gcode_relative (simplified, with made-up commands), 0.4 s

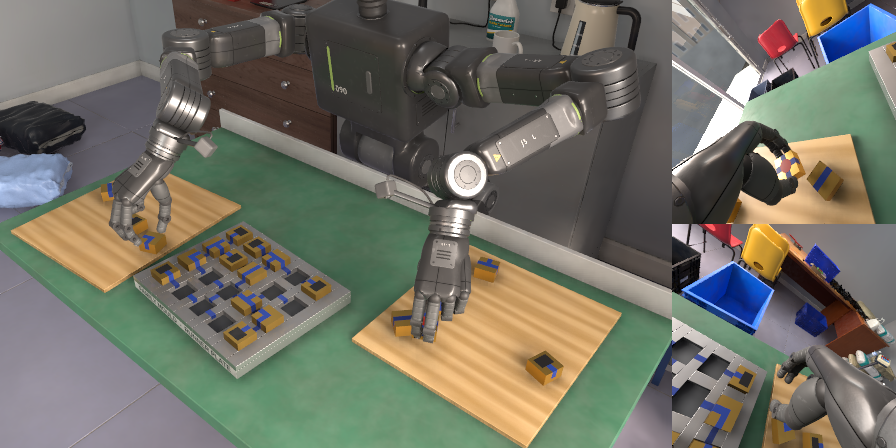R 669 38 92, 1 0 -100, 99 -10 1, 33, tips 15 24 124, 23 72 125, 6 72 125, -9 40 64, -21 39 58. L 488 502 61, 0 0 -100, -87 -50 0, 31, tips 15 -24 124, 24 -70 125, 6 -70 125, -10 -41 57, -22 -41 51. Base. Camera 1071 874 704, -59 -57 -57, -69 72 0

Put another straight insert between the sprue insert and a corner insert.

T1 G91 G1 X-23.0 Y-92.0 Z3.4 A0.2 B0.2 C-6.9 S37.9
T1 M100 (ring) 0.1 0.0 0.5
T2 G91 G1 X43.3 Y-91.9 Z12.6 A0.2 B0.1 C-9.2 S15.4
T2 M100 (thumb) 0.1 -2.4 -1.0
T2 M100 (index) -0.9 1.9 -0.8
T2 M100 (middle) -1.0 0.9 -1.0
T2 M100 (ring) -0.5 -2.8 -1.8
